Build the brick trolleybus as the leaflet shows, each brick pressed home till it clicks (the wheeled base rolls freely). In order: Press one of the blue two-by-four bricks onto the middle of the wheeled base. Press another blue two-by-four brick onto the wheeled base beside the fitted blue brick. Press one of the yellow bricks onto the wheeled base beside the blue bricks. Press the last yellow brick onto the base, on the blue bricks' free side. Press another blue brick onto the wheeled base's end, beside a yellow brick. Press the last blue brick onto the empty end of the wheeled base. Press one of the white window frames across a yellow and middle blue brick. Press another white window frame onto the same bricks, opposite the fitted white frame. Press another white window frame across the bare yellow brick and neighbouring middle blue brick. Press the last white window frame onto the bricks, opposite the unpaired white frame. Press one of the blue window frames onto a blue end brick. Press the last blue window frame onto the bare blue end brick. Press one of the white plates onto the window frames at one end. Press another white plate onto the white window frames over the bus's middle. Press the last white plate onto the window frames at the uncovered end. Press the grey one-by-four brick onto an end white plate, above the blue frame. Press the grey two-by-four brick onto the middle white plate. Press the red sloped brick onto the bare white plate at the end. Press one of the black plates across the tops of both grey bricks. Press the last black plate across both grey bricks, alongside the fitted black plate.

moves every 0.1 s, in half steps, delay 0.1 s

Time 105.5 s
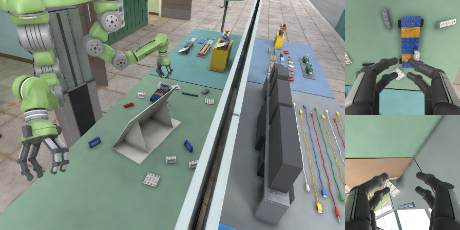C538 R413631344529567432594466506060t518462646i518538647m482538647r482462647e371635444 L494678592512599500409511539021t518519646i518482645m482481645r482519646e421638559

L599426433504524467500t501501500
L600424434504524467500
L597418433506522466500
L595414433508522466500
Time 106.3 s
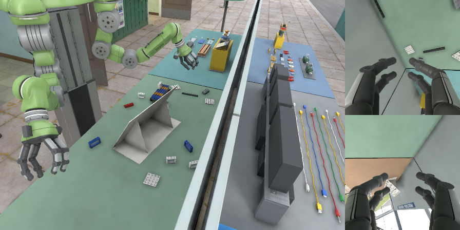C538 R413631344529567432594466506060t518462646i518538647m482538647r482462647e371635444 L538643562556583497441543569026t519521646i518479646m482479647r482521646e440635558

L569418446511516470500
L553434459508512476500
L536450473507508482500
L518472486
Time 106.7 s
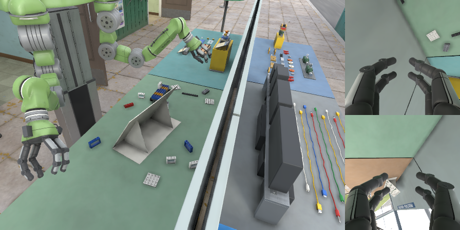C538 R413631344529567432594466506060t518462646i518538647m482538647r482462647e371635445 L553625550571570496459547578026t519521646i518479646m482479647r482521646e450631555

hold
hold
hold
hold
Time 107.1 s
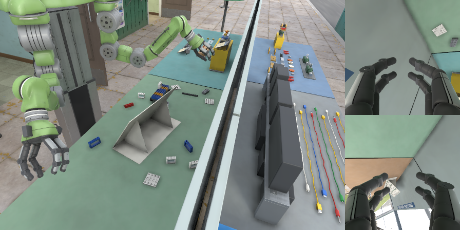C538 R413631344529567432594466506060t518462646i518538647m482538647r482462647e371635445 L556621548574567496462547580026t519521646i518479646m482479647r482521646e452630554

hold
B501501506
B502501516
B503502528
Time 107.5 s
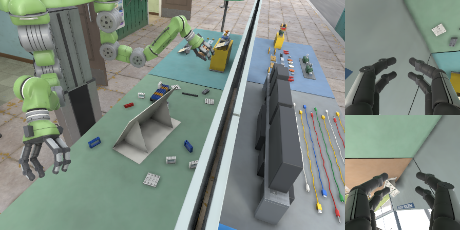C538 R415631345530567432594465507060t518462646i518538647m482538647r482462647e371635445 L556621550574567497461547579026t519521646i518479646m482479647r482521646e452630555

B504504538
B505505548
B505506557
B506507564
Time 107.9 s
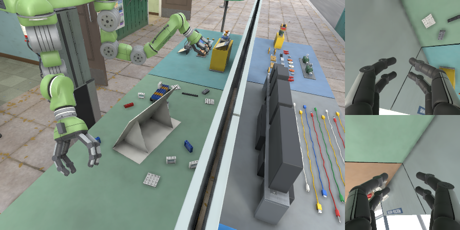C538 R445632354540567437592466521060t518462646i518538647m482538647r482462647e387635446 L554621578574567508450547572026t519521646i518479646m482479647r482521646e450630567

B507507570
B508507575
B508508578
B508508578
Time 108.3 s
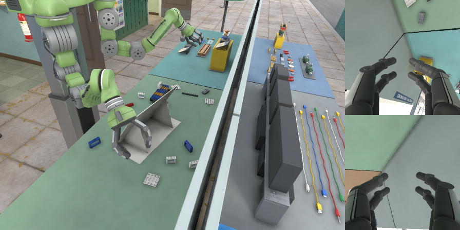C538 R481631372551567446586466538060t518462646i518538647m482538647r482462647e403635451 L544621613571567522437547561026t519521646i518479646m482479647r482521646e446630581

B507508578
B507508576
B507507572
B507506566
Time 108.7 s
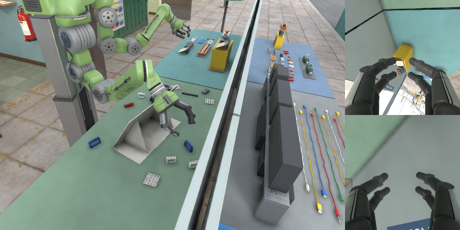C538 R518631404562567459575466557060t518462646i518538647m482538647r482462647e425635462 L524622652564567537424547545026t519521646i518479646m482479647r482521646e436630598

B506506559
B505506551
B504504541
B503503531
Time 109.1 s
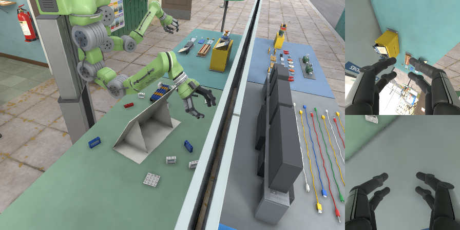C538 R540631431568567470564466569060t518462646i518538647m482538647r482462647e439635474 L504622678557567548418547532026t519521646i518479646m482479647r482521646e425630610

B502502520
B501501509
hold
hold
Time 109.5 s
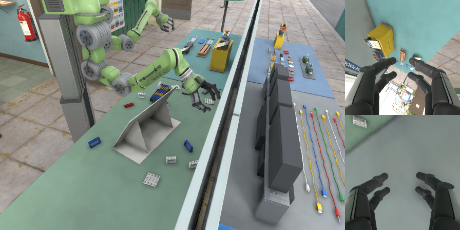C538 R546631440569567473560466572060t518462646i518538647m482538647r482462647e444635479 L497622685554567550416547527026t519521646i518479646m482479647r482521646e421630613

hold
hold
hold
R497526494494492511500t500502500i500498500m500498500r500502500
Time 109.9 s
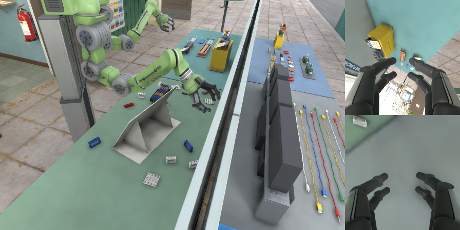C538 R546631440569567474560466572060t518462646i518538647m482538647r482462647e444635479 L497621684554567551416547527026t519521646i518479646m482479647r482521646e421630613

R497558486488482523500t500508500i500492500m500492500r500508500
R496586478486472533500t500509500
R495600474485464539500t500509499i500486498m500486498r500514498
R493604473483460542500t500501500i500499500m500499500r500501500
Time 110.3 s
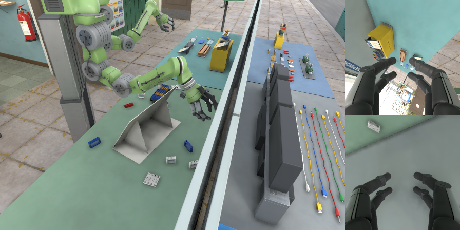C538 R545646437560577478553483583045t518469647i518531647m482531647r482469647e445635477 L497622684554567551416547527026t519521646i518479646m482479647r482521646e421630613

R489602476485458541500t500503500i500497500m500497500r500503500
R486596478489458541500t500512497i500484496m500484496r500516496
R484590479491456538500t500501500i500499500m500499500r500501500
R484586479493454538500t500505499i500493499m500493499r500507499
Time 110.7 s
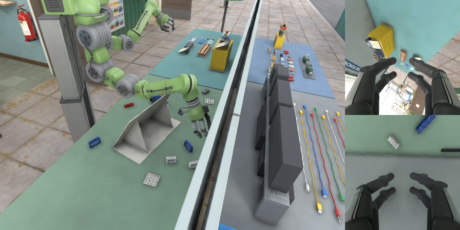C538 R543668432539591485526504597026t518478645i518520645m482520645r482480645e450633473 L498621684554567551416547527026t519521646i518479646m482479647r482521646e421630613

R482584479497452537500t500496502i500507502m500507502r500493502
R480580479501452536500
R480574481502452534500
R483570483504456530500
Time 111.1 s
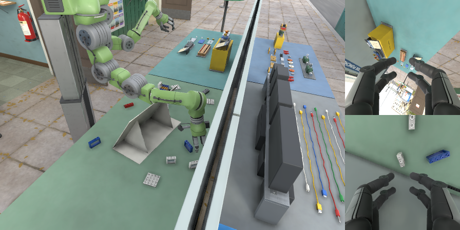C538 R538687428516599495488507599033t518475647i518524646m482524646r482476646e459629467 L497621684554567551416547527026t519521646i518479646m482479647r482521646e421630613

R485564485504464524500
R488554490503476516500
R491540496501486508500
R494522501500494502500
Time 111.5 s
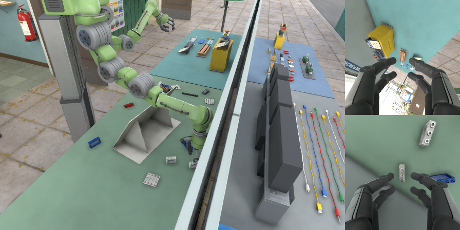C538 R536701425500600500464500593035t518475647i518526646m482526646r482474646e467625461 L498621684554567551416547527026t519521646i518479646m482479647r482521646e421630613

hold
hold
R498496500
hold
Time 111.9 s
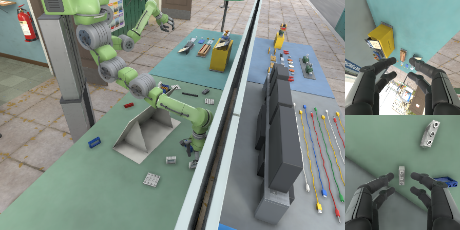C538 R535703425500600500463500593035t518475647i518526646m482526646r482474646e468625461 L497621684554567551416547527026t519521646i518479646m482479647r482521646e421630613

hold
R498524498500502500500t500501500i500499500m500499500r500501500
R497546496500506500500t500508498i500490498m500490498r500510498
R495540497t500503500i500498500m500498500r500502500
R498520498t500505499i500494499m500494499r500506499
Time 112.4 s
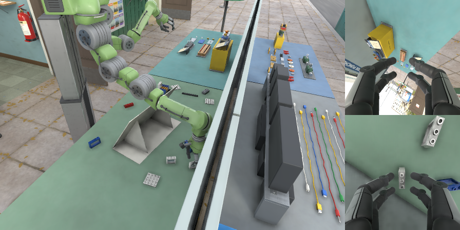C538 R535708424500600500464500593030t518477646i518523646m482523646r482477646e469626460 L497621684554567551416547527026t519521646i518479646m482479647r482521646e421631613

R498506500500500500500t500499501i500502501m500502501r500498501
R496500503r500499501
Ri500502501m500502501
Rt500502500i500498500m500498500r500502500
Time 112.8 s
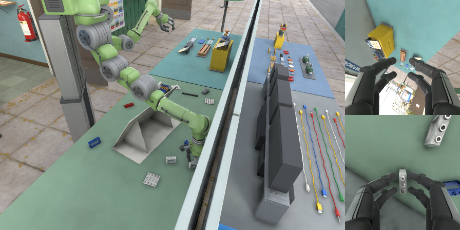C538 R535711424500600500465500594026t518479647i518521646m482521646r482479646e470626459 L497621684554567551416547527026t519521646i518479646m482479647r482521646e421630613

Rt500505500i500495500m500495500r500505500
Rt500505500
Rt500505500i500496500m500496500r500505500
Rt500505500i500496500m500496500r500505500
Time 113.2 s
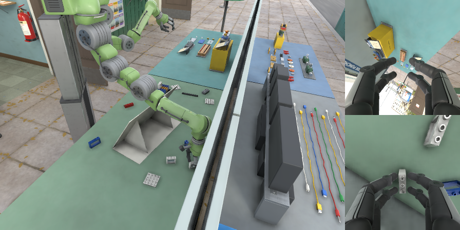C538 R535711424500600500465500594018t518484647i518517646m482517646r482483646e470626460 L497621684554567551416547527026t519521646i518479646m482479647r482521646e421630613

Rt500505500i500496500m500496500r500505500
Rt500503500i500495500m500496500r500505500
Rt500506497i500491497m500492497r500508497
Rt500519490i500473486m500474486r500526486
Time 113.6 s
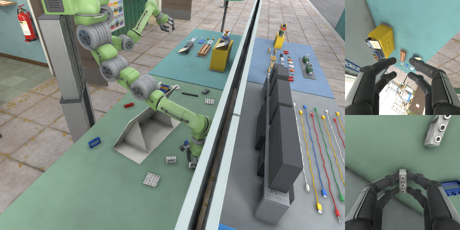C538 R535711424500600500465500594012t518487647i518515647m482515647r482486647e470626460 L497621684554567551416547527026t519521646i518479646m482479647r482521646e421630613

Rt500530482i500460473m500460473r500540473
R498496500t500532479i500456468m500457469r500543468
R498490500t500531480r500542470
R498480500i500457470m500458471
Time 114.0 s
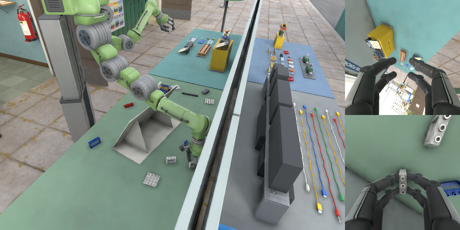C538 R535711424500600500465500594009t518489646i518514646m482513645r482488645e470626460 L498621684554567551416547527026t519521646i518479646m482479647r482521646e421630613

R496460501
R496442501
R498440500e496476503 Le502502502
R498450502
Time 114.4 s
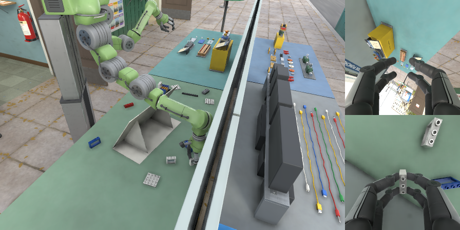C538 R535703424500600500465500594008t518489645i518514646m482513645r482489645e468625460 L498621684554567551416547527026t519521646i518479646m482479647r482521646e421630613

R498470502
R498488500
hold
hold
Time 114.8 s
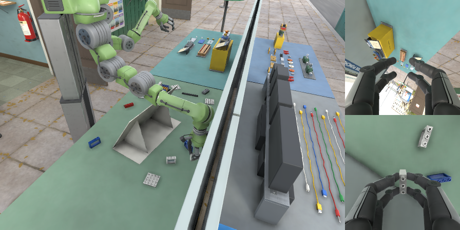C538 R535696424500600500465500594008t518489645i518514646m482513645r482489645e468622461 L497621684554567551416547527026t519521646i518479646m482479647r482521646e421631613

R499480527500496500500
R502458555500492500500
R505440579500490500500
R508428594500488500500
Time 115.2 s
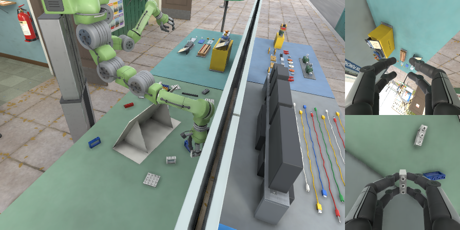C538 R536691432500600500462500592008t518489645i518514646m482513645r482489645e466622466 L498621684554567551416547527026t519521646i518479646m482479647r482521646e421631613

R507424600500486500500
R505424601500486502500
R505424601500486502500
R503426601502486502500
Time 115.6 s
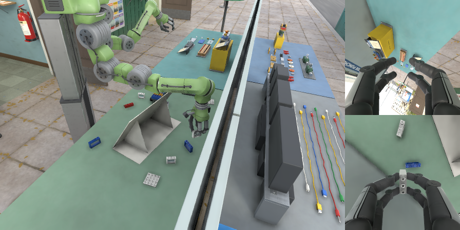C538 R537677450500600499454501589008t518489645i518514646m482513645r482489645e464620474 L497622684554567551416547527026t519521646i518479646m482479647r482521646e421631613

R497434604502486502500
R494442611500484502500
R491456616500482502500
R488470620502482502500
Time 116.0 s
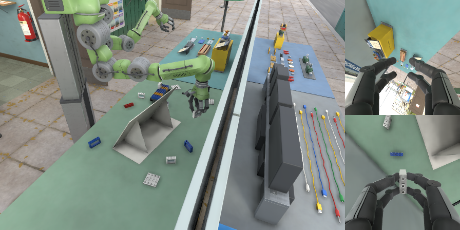C538 R538662473500600499444501583008t518489645i518514646m482513645r482489645e462614484 L497621684554567551416547527026t519521646i518479646m482479647r482521646e421631613

R484484623502484502500
R480494622500484500500
R476498621500482500500
R472498619502482502500
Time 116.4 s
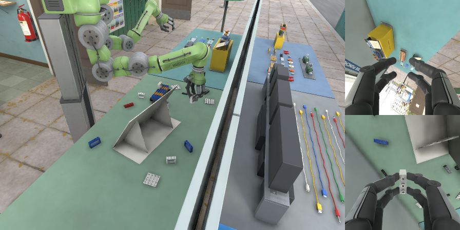C538 R535658500500600499434501575008t518489645i518514646m482513645r482489645e460613494 L497622684554567551416547527026t519521646i518479646m482479647r482521646e421631613

R468498620502482502500
R465498618500482500500
R463500617500484500500
R459502616502484502500
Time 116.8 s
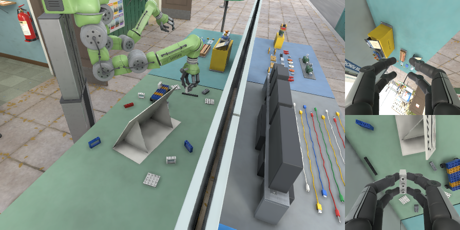C538 R528658529499600498424501564008t518489645i518514646m482513645r482489645e457614507 L497622684554567551416547527026t519521646i518479646m482479647r482521646e421631613

R456506614502482502500
R454514610502482500500
R449524607502484500500
R446532604502484500500t500530481i500457468
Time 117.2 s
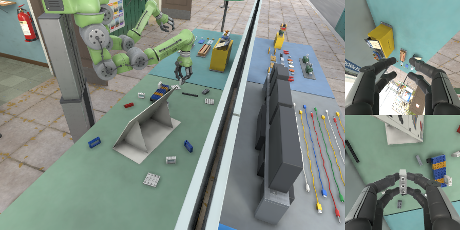C538 R520660551499600498417500555008t518489645i518514646m482513645r482489645e455616515 L497622684554567551416547527026t519521646i518479646m482479647r482521646e421631613

R445540600502484500500
R443546598502484502500
R441548597502484502500
R442548592502484500500
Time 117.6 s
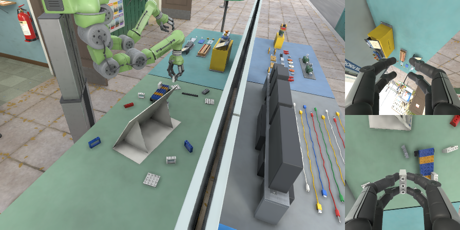C538 R508669574499600498411500545008t518489646i518514645m482513645r482489645e452621525 L497622684554567551416547527026t519521646i518479646m482479647r482521646e421631613

R446550581502486500500
R452550568502488500500
R466548545502492500500
R482540524
